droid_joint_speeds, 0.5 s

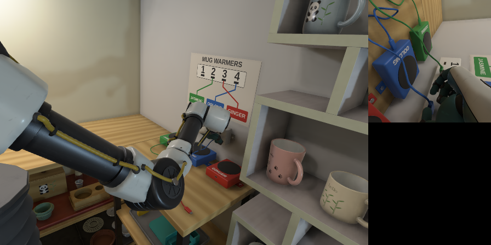R joints 33 34 77 44 -53 -74, 643 -492 117, 53 -47 -70, 66 75 0, 14, tips 17 26 107, 18 67 108, 6 43 74, -10 40 66, -22 40 59. Torso joints 297. Base. Camera -142 -463 472, 93 12 -35, 16 -98 8

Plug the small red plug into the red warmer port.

[-0.13, 0.05, 0.30, -0.15, -0.09, 0.32, 0.89, 0.000, 0.003, -0.001, 0.000, -0.005, -0.001, 0.000, 0.000, 0.000, 0.000, 0.000, 0.000, 0.002, -0.001, 0.000, 0.000, 0.000, 0.000, 0.000]
